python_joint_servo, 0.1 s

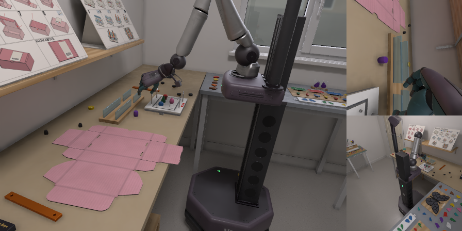R joints -19 37 2 122 26 -30 -64, 530 123 874, 39 -42 -82, 73 68 -1, 35, tips 15 12 124, 15 81 125, 6 44 74, -10 40 66, -21 39 60. Torso joints 685. Base. Camera 173 1243 1294, 16 -89 -42, -97 -21 7
arm.servo_j([-0.340, 0.646, 0.039, 2.126, 0.462, -0.517, -1.111])
arm.gripper.move(0.035)
arm.move_thumb(0.015, 0.012, 0.124)
arm.move_index(0.015, 0.081, 0.125)
arm.move_middle(0.006, 0.044, 0.074)
arm.move_ring(-0.010, 0.040, 0.066)
arm.move_little(-0.021, 0.039, 0.060)
torso.move(0.685)
base.move(0.000, 0.000, 0.000)

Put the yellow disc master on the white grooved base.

arm.servo_j([-0.396, 0.733, 0.003, 1.894, 0.552, -0.368, -1.187])
arm.move_index(0.015, 0.082, 0.126)
arm.move_little(-0.022, 0.039, 0.060)
